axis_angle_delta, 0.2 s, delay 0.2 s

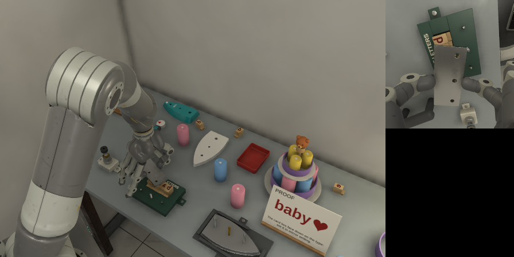R 424 224 92, -1 0 -100, -100 -2 1, 40, tips 0 -35 159, 30 103 174, 0 29 160, -30 95 176. Base. Camera 141 -470 996, 39 60 -70, 80 -59 -5

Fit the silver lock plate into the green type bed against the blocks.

position: 0.8 -2.6 -3.6; rotation: -0.96 0.27 0.07 0.3; gripper: 2.5; thumb: 0.0 1.9 -1.0; index: 0.0 0.6 -0.4; middle: 0.0 -2.8 -1.6; ring: 0.0 0.0 0.0
